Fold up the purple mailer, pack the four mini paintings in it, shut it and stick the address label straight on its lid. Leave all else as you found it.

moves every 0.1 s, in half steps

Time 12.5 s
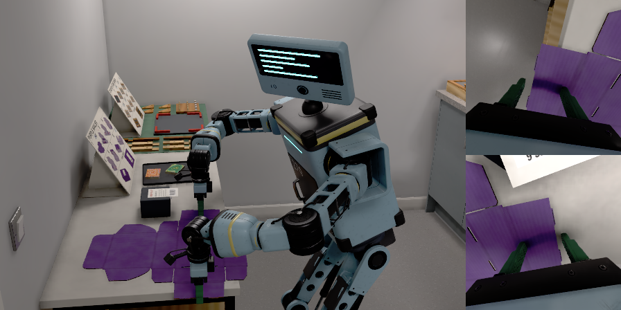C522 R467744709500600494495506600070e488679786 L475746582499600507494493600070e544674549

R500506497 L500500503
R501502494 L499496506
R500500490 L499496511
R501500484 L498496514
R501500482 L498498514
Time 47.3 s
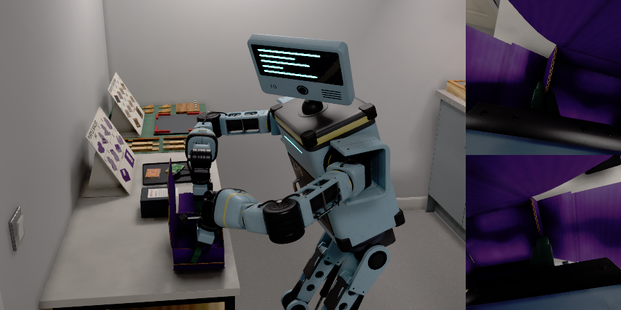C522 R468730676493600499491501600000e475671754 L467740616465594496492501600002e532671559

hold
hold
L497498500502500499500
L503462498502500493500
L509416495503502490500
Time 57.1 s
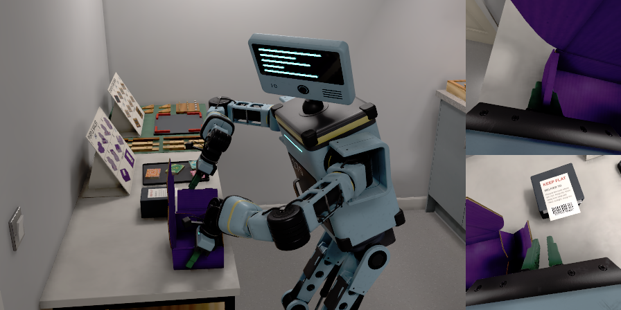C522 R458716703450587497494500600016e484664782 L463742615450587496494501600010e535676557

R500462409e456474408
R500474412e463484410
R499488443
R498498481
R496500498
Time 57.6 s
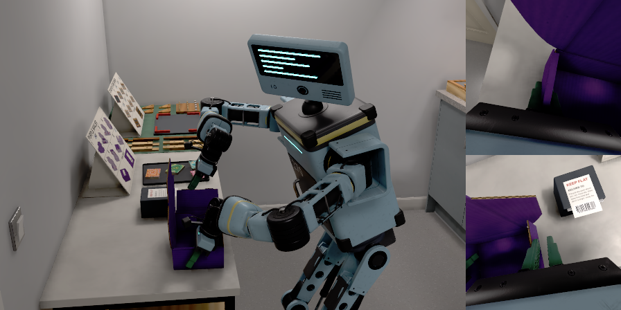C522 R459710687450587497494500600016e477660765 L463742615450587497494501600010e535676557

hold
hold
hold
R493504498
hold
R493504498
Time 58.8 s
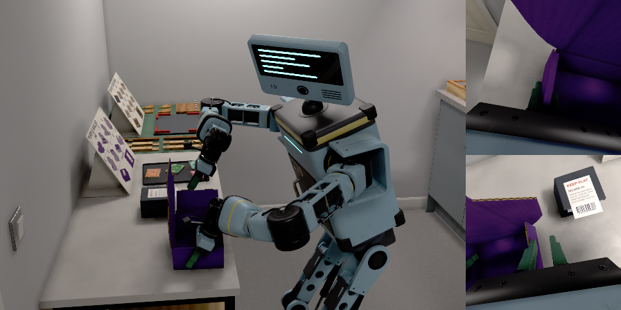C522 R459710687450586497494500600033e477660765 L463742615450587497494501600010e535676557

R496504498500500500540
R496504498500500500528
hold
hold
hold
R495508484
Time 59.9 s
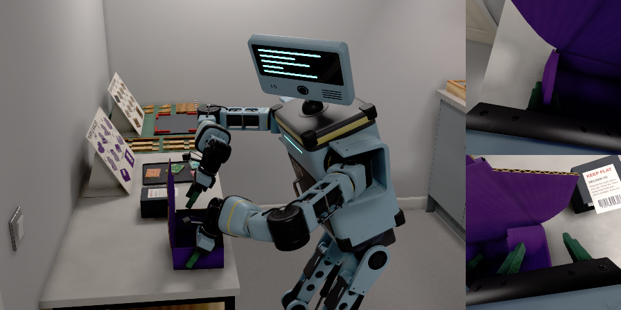C522 R459718675450586496493500600076e474665753 L463742615450587497494501600010e535676557

R496572495e501534492
R497574500e502538496
R496570501e503536498
R497572500e503536498
R497556500
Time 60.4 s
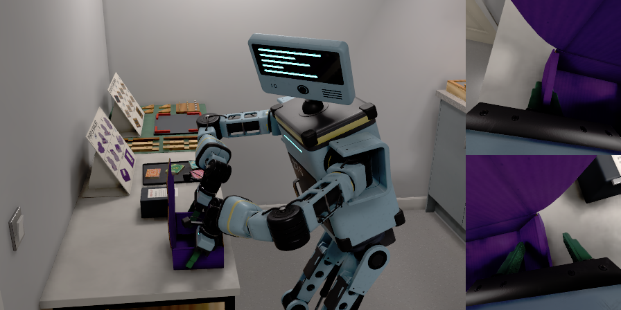C522 R458736674450586496493500600075e475674751 L463742615451587497494501600010e535676557

R497528500
hold
hold
R496504501502498499460
R496504501502498499460
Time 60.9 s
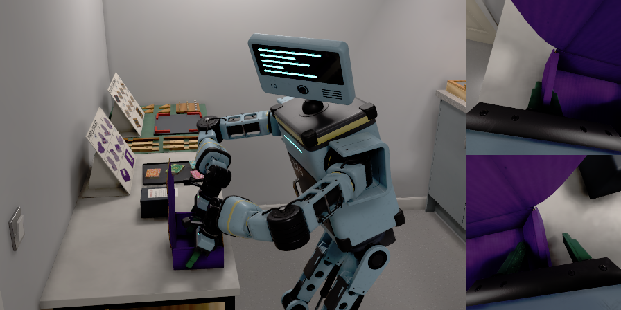C522 R458739674450586496493500600067e475676751 L463742615451587497494501600010e535676557

R497504500500500500460
R497502500500500500460
R497502500500500500462
R495502506
hold
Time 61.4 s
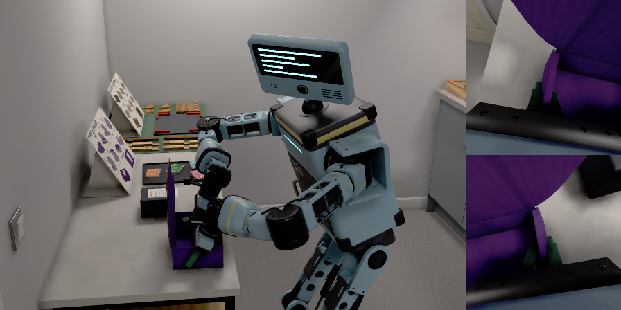C522 R458739675450586496493501600010e475676752 L463742615451587497495501600010e534676557

hold
hold
hold
R498506494499498498497 L498528494
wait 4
R498516494
R498528497
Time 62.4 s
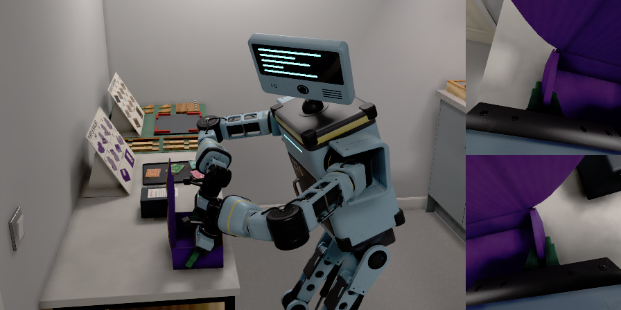C522 R458739675449586497493500600009e475676752 L463742615451587497495501600010e535676557

R499538498
R499546498500498497505
R499540498500498497500
R497534500
hold
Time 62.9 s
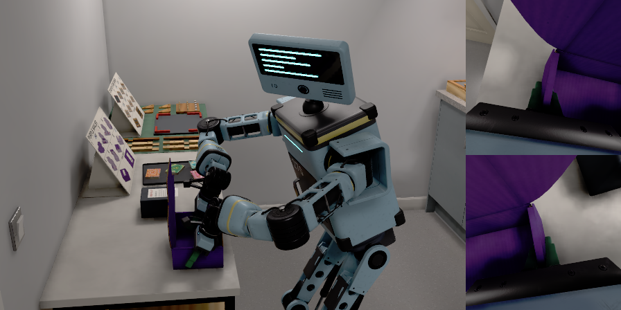C522 R459741675451587497494500600010e475678752 L463742615451587497495501600010e534676557

hold
hold
hold
R495504496500500500500 L495504496500500500500
hold
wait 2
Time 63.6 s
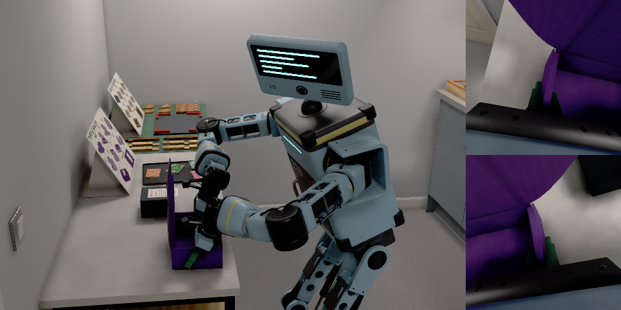C522 R458741674452587497494500600009e475678752 L462742615451587497495501600010e534676557

hold
R500500500500500500500 L500500500500500500500
hold
hold
hold
hold
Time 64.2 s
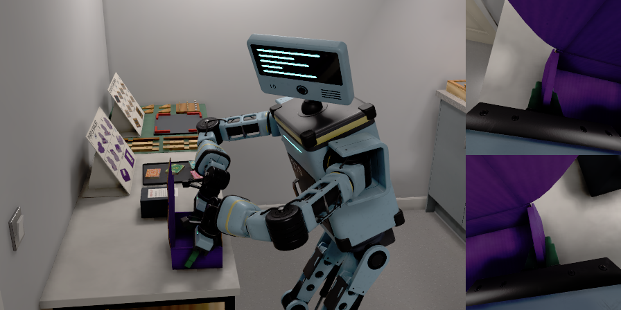C522 R458741674451587497494500600009e475678752 L462742615451587497495501600010e534675557

R500508500500500500540 L500508500500500500540
R500520503501498502540 L502520499501500502540
R501528504501498502540 L504528499501498502537
R502528506501500502540
R502528506501500502532
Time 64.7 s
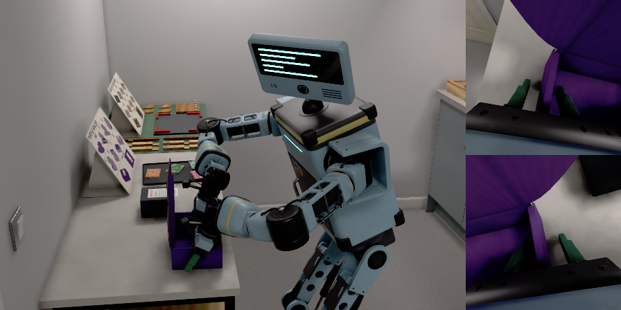C522 R458742674452587496493501600068e475678752 L462743615451587497494500600052e535676557

hold
hold
L502524499
R508504507501500504500 L509504498500500503500
R526456508502500496500 L526456500499500496500
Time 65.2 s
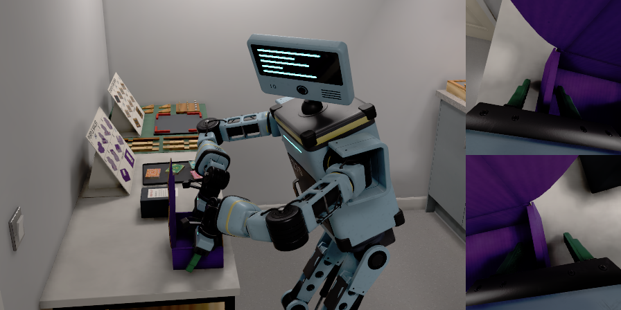C522 R460741675455589497493500600079e475678752 L465742615455589497494500600052e535676557

R537406515501498492500e495448519 L537404499503496490500e514444479
R537386535503492488500e499430541 L544380498511488484500e518432478
R525410564505486484500e511444573 L544398494521478478500e526448478
R494452596505476486500e530464611 L529430485533466477500
R472484621507470489500 L516458478540456476500
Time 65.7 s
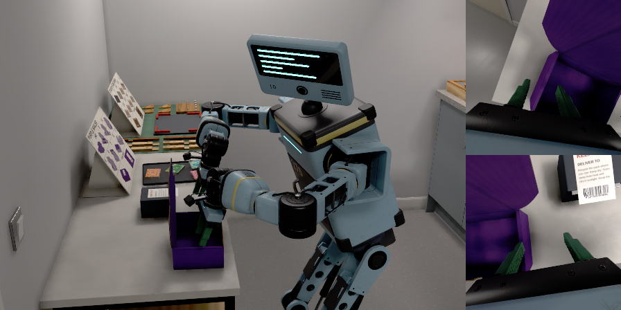C522 R464720692467594495479498598079e478665769 L474717612470595507471484594052e540663551

R465498628508468491500 L506474475543452477500
R464498627507468492500 L501478472543452477500
R465500628508468491500 L495482468542452472500
R465500628508468491500e578490587 L489486466542454470500
R465502628508468491500e575490573 L481488462541454468500
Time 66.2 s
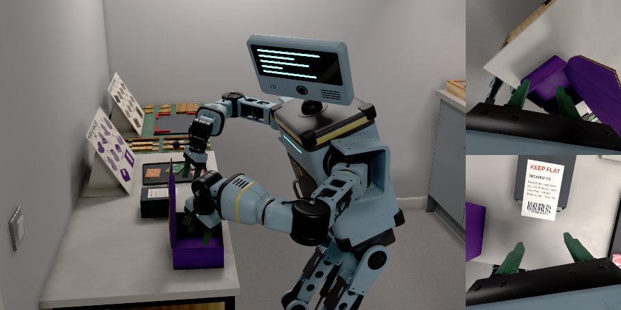C522 R454719728476597493450494586079e498663800 L472711604484592535427465559052e548665546

R465502628508468491500e569494560 L475486461540456466500
R465502628508468491500 L473488462539458465500
R463498628507468492500 L465484464539458465500
R465504628508466491500 L457486470540460464500
R466502623508468491500 L447480481537464463500
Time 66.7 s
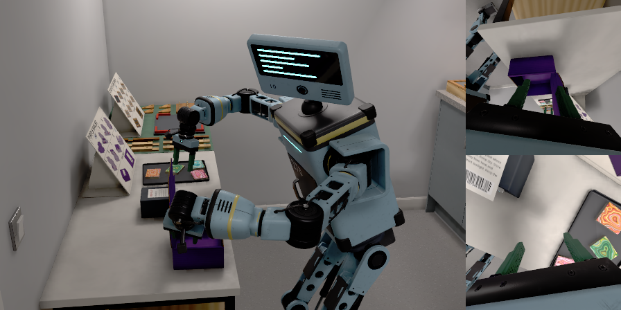C522 R444719763487599493426495567079e513663812 L463706594494577564403482513052e544669549

R471500609508472494500 L438480492533468464500
R474500596506476495500 L431480503530472467500
R472500601506476495500 L447486506521480478500
R467500614507472492500 L475494504508492491500
R467504624508468491500e481496489
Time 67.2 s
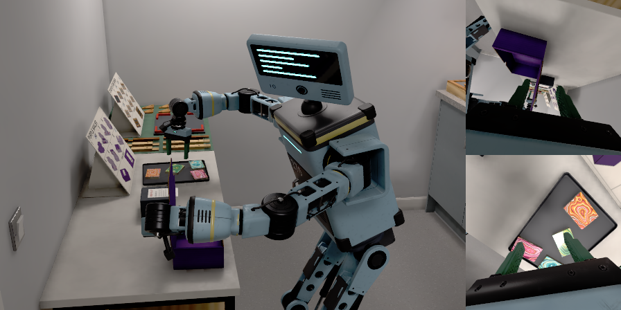C522 R436719793496600496411498545079e515663813 L450702595496564577400502494052e529670561

R466512625509468493500e468496482 L500500500500500500500e502494499
R471540603508474494500
R482588562505484496500
R494592528504492499500
R498546507 L500502500
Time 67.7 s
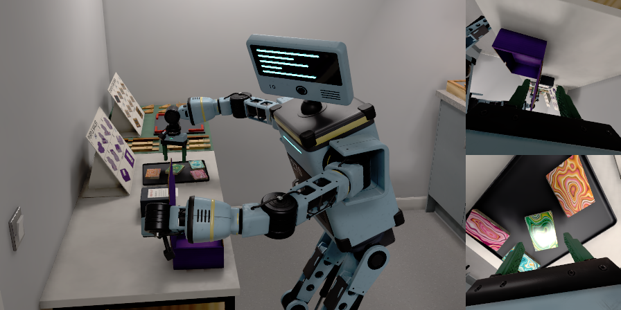C522 R431734812500600499404500529079e507666808 L450702595496564577400502494052e529669561

R500510500
hold
hold
hold
hold
R502500499 L502500499
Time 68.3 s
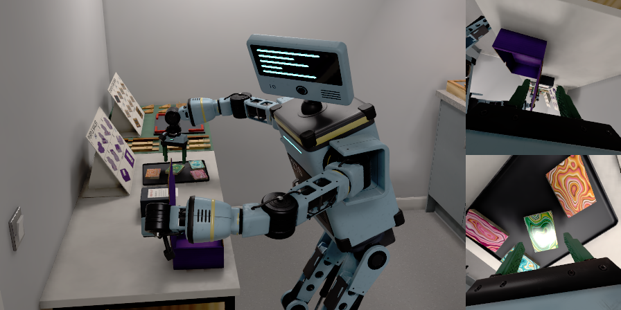C522 R431734812500600500404500529079e507666808 L450702595496564577400502494052e529669561

L503500498
hold
hold
R500500500
R500504500
R500520497
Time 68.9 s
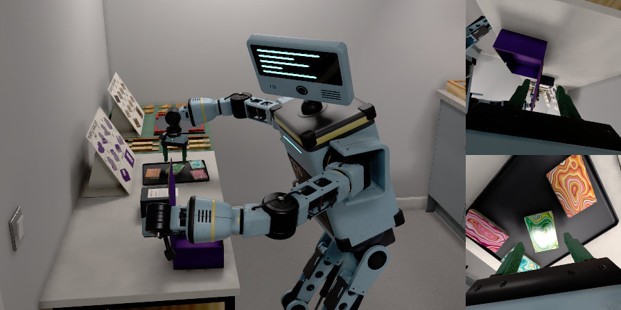C522 R431735812499600500404500529079e508667808 L451702595496564577400502494052e529669561

R499540493
R501544494
R499536498
R500520500
hold
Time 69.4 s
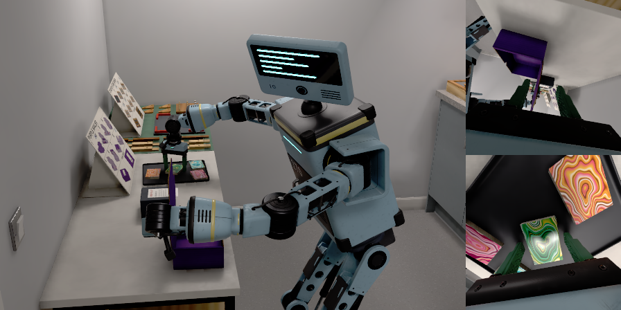C522 R431744811500600500404500529079e506669807 L451702595496564577400502494052e529669561

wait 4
R501498502
hold
hold
hold
R500500500500500500472
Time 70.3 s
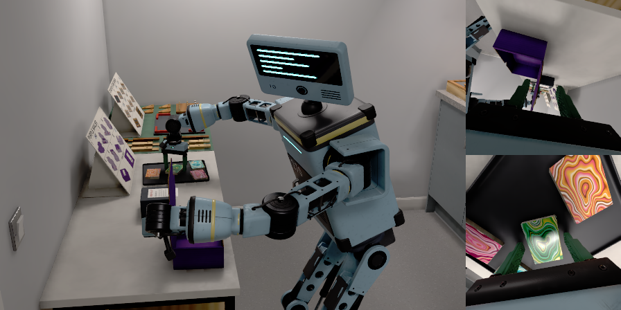C522 R431743811500600500404500529079e506669807 L451702595496564577400502494052e529669561

hold
hold
hold
hold
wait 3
R500444500
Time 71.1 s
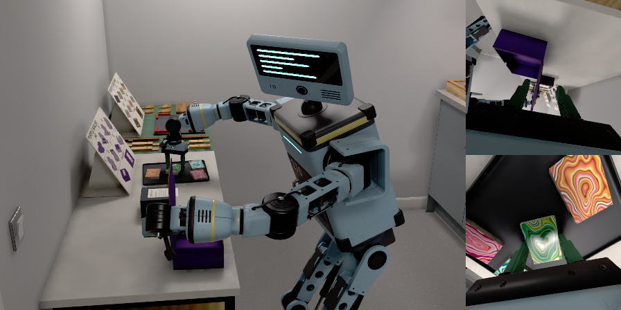C522 R431742811500600500404500529059e507669807 L451702595496564577400502494052e529669561

R501388494
R511380466500508500500e518462516
R523408432499518498500
R532448401499526498500
R539482381499530498500
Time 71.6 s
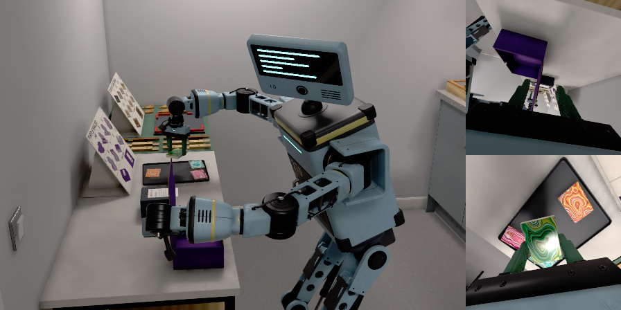C522 R437718795499600501410499543059e512662812 L451702595496564577400502494052e529669561

R543498373499532498500
R545500369499534498500
R545502369499534498500e480496488
R545502369499532498500e475494484
R545500369497532500500e462496474
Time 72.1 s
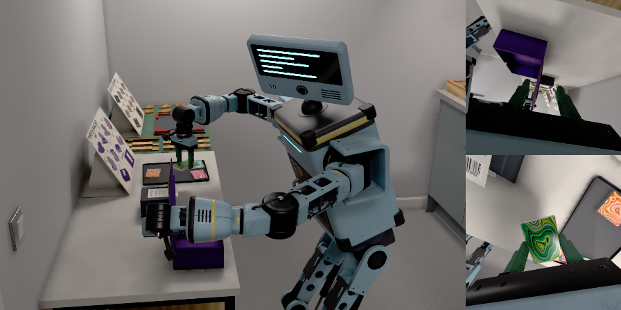C522 R448718763499600501426499567059e510662810 L451702595496564577400502494052e529669561

R545502369497534500500e453498466
R545500369499534498500
R545500372499532498500
R543502370499532498500
R543500370497534500500e435496426
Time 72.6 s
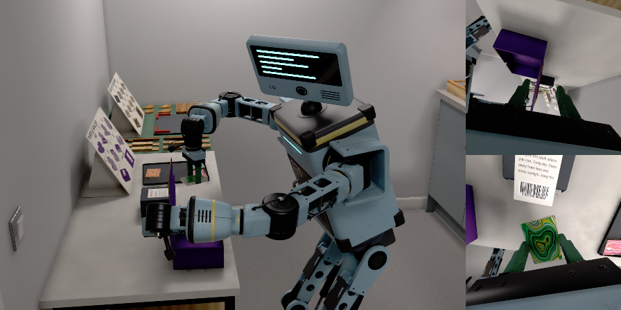C522 R461718724500600501453499588059e495662797 L451702595496564576400502494052e529669560

R545500372497534500500e437494419
R545500372499534498500e438496407
R540502372499530498500e441500394
R531498370498526501500e449500385
R518500370500522500500e457502376
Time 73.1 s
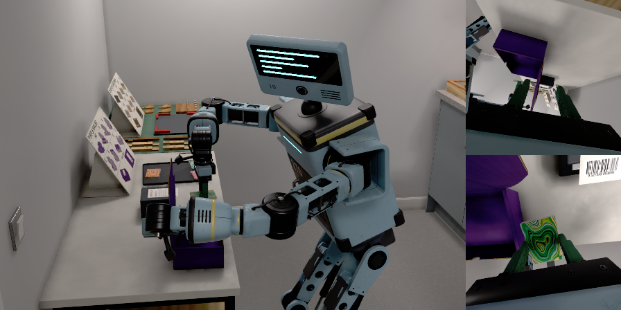C522 R471718692500600501478499598059e478661769 L451702595496564577400502494052e529669561

R505500367499516498500e467500373
R500504366497510500500e478502370
R495502367498508501500e489502369
R492500367498508501500e502504369
R494506368498508501500e515506369
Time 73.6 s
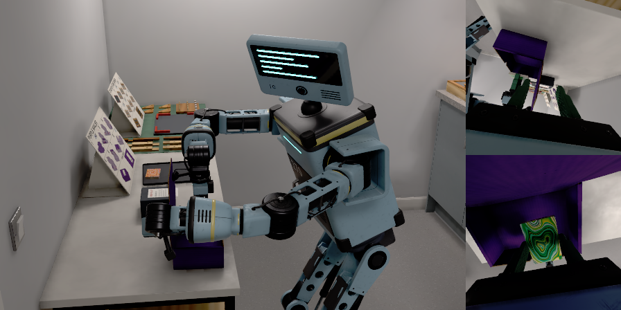C522 R472718655501600501489500599059e473661732 L451702595496564576400502494052e529669561

R495532382498506501500e522518382
R494564401498506501500
R494598444
R495612481
R496588501 L500500503
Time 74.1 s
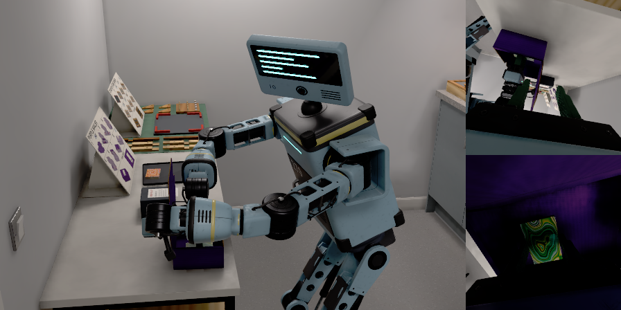C522 R471740633501600500494500600059e479673710 L451702595496564577400502494052e529669560

R496546505
R497516502
R498506501
hold
hold
R500500500500500500500
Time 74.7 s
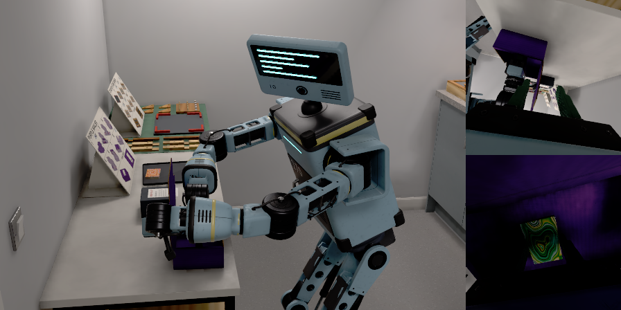C522 R471743634500600500493500600059e480676710 L451702595496564577400502494052e529669561

hold
hold
hold
R498500501500500500521
R498502501
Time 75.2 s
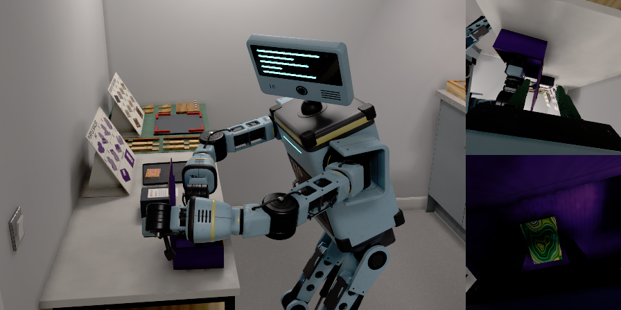C522 R471743634500600500493500600075e480676710 L451702595496564577400502494052e529669560

R498504501
R500504500
R500498500500500503500
R500456500498500514500
R500402503498500527500
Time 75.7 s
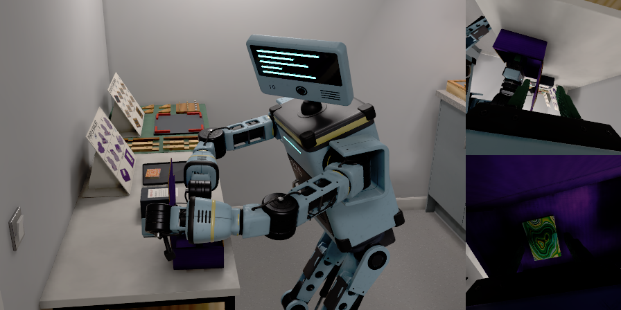C522 R471737634493600499493500600080e479674710 L451702595496564577400502494052e529669560

R501384524498500530500e482418532
R502398554498500527500
R502436590501500517500
R504474616501500507500
R504496629e486488622
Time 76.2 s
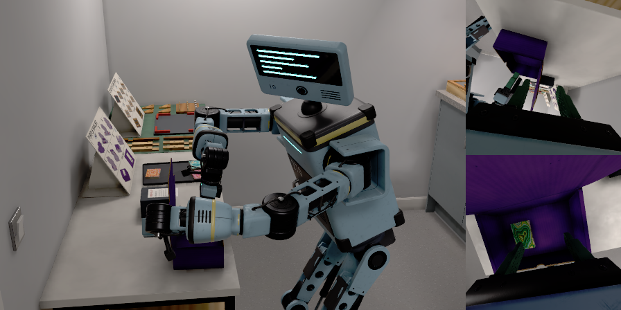C522 R472718652475597498493500600080e474659729 L451702595496564577400502494052e529669561

R505500633e497490629
R505500630e507496629
R504502632e518500631
R489502630e531502631
R473502628e544502631
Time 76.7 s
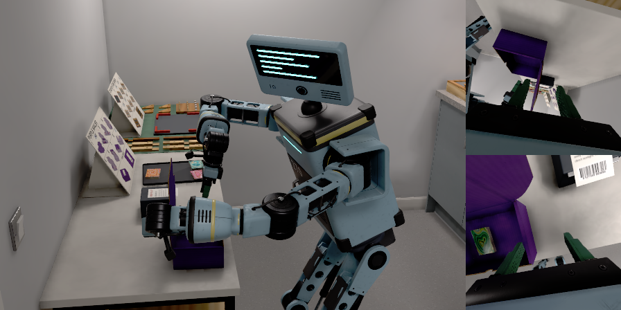C522 R470718691475597498493501600080e477657766 L451702595496564577400502494052e530669560

R456504623e552504619
R444502617e557506605
R436500613e560504593
R433502613e560506580
R432500611e556506565
